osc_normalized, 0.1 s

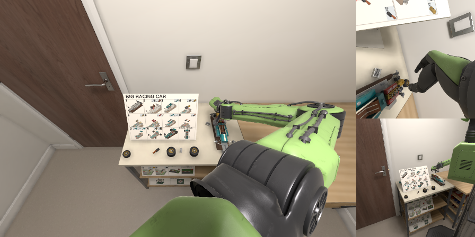R 394 -576 147, 3 -56 -83, 99 -10 11, 24, tips 15 20 124, 15 73 125, 6 43 74, -10 40 66. Base. Head -38 52. Camera 109 -46 757, 48 -38 -79, -61 -79 0

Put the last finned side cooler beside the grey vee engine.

[0.013, 0.041, -0.010, 0.022, 0.028, 0.110, 0.51, 0.000, 0.000, 0.000, 0.000, 0.000, 0.000, 0.000, 0.000, 0.000, 0.000, 0.000, 0.000, 0.000, 0.000, 0.000, 0.000, 0.000]
